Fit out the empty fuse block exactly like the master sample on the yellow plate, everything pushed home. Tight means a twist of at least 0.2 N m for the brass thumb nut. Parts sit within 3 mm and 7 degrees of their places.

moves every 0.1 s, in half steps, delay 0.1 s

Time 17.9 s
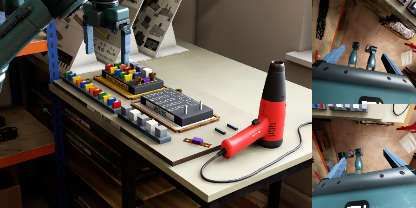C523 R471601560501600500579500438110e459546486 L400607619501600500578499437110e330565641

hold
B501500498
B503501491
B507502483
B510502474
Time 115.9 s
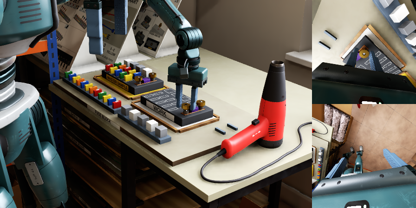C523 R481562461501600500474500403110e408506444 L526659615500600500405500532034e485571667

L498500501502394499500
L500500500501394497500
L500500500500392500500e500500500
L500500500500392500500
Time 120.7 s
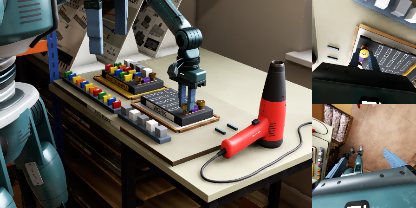C523 R481562461501600500474500403110e408506444 L527660615500600500442500581024e485570667

L500498500500608500500
L498498501500610500500e504490499
L498498501499608503500
L499498503499610503500
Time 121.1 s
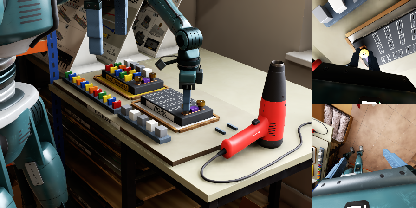C523 R481562461501600500474500403110e408506444 L527660615500600500530500595024e486569666

L499498503498592501500
L499498503500548500500
hold
hold
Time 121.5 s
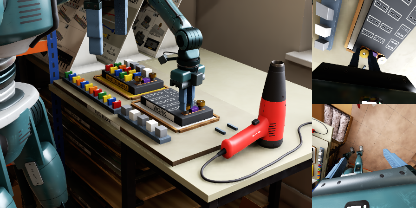C523 R481562461501600500474500403110e408506444 L526660615500600500567500574024e486569666

L500498504500500500510
hold
hold
hold
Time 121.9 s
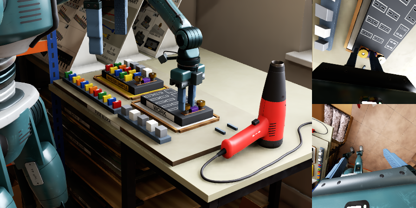C523 R481562461501600500474500403110e408506444 L526660615500600500567500574034e486569666

L500500500501496502500
L500500500500462500500
L499500498502418499500
L498500501502396499500e500500500
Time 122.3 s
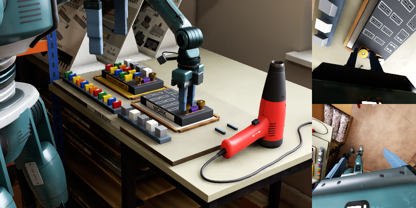C523 R481562461501600500474500403110e408506444 L526660615500600500541500591034e486569666

L500500500501394497500
L500500500501394497500
L500500500500392500500
L500500500500390500500
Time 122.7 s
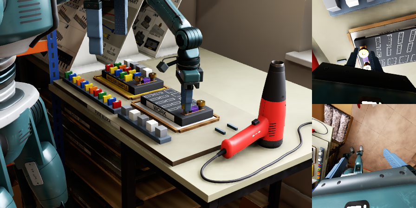C523 R481562461501600500474500403110e408506444 L526659615500600500461500592034e485570667

L500500500502392499500e500500500
L499500498502392499500
L501500497502392499500
L500500500502392499500
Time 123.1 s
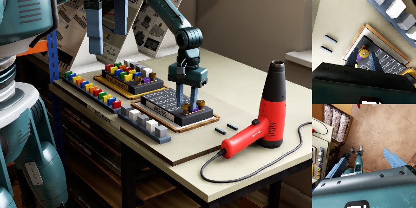C523 R481562461501600500474500403110e408506444 L526659615500600500406500534034e485571667

L500500500502392499500e497500503
L500500500502392499500
L499500498501392497500
L500502500499392498500
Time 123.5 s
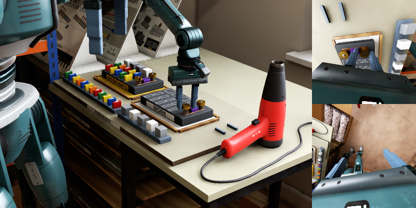C523 R481562461501600500474500403110e408506444 L527659615500600501407500463034e485572667

L500500500500392500500e500500500
L500500500502390499500
L500500500502392499500
L498500501500392500500
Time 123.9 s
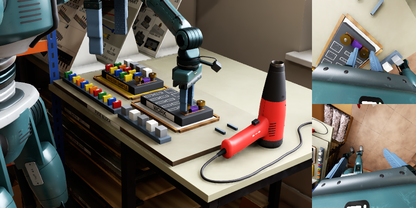C523 R481562461501600500474500403110e408506444 L526660615500600500474500403034e484573667

L500500500502392499500
L500500500502394499500e500500500
L500500500501392497500
L502500499501392497500
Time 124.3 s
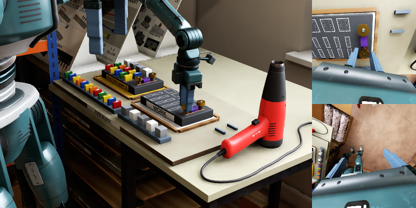C523 R481562461501600500474500403110e408506444 L527659615500600501554500416034e484574667

L500500500500392500500
L500500500500394500500e498502501
L500500500502392499500
L499500498502390499500
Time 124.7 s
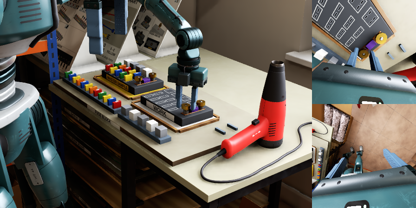C523 R481562461501600500474500403110e408506444 L527659615500600500598500482034e483575667

L497500499502394499500
L500500500499430498500
L500500500499472498500
L500500500
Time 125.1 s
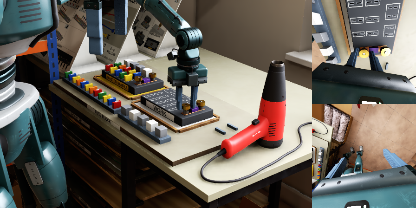C523 R481562461501600500474500403110e408506444 L526659615500600500594500534034e482576668

L500500500500500500466
hold
hold
hold
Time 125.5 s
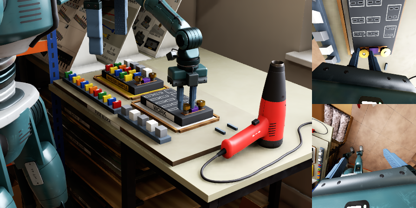C523 R481562461501600500474500403110e408506444 L526659615500600500594500535027e482576668

L500500500500504500500
L500500500500538500500e506492498
L500500500501582502500
L500500500499602503500
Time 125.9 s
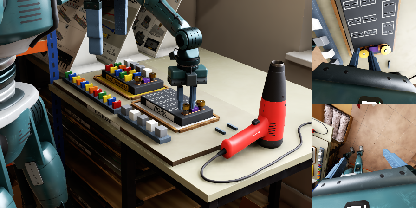C523 R481562461501600500474500403110e408506444 L526660615500600500600500504026e483575667

L500500500498606501500
L500500500498608501500
L501500502499608503500e506490498
L501500502498608501500
